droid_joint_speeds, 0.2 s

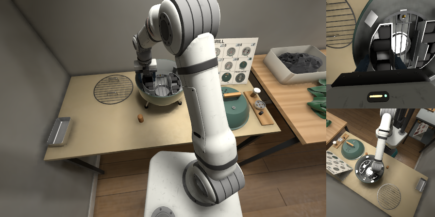R joints -30 34 96 0 50 19, 552 278 923, 1 0 -100, 19 -98 0, 65. Torso joints 472. Camera -6 154 1490, 54 3 -84, 6 -100 0

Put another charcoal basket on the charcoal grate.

[-0.02, 0.09, 0.08, -0.08, -0.19, 0.07, 0.52, 0.000]
